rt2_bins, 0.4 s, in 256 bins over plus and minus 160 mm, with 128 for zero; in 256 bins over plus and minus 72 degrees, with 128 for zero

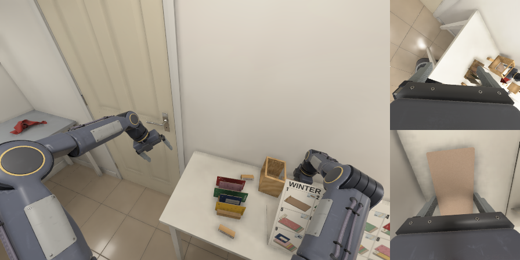R 533 -559 22, 0 0 -100, -91 42 0, 89. L 567 168 243, 11 -41 -91, 24 -87 42, 110. Base. Camera 61 -2 774, 79 0 -61, 0 -100 0

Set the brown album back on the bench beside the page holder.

0 128 132 215 128 128 128 73 128 128 128 128 128 128 0 128 128 128
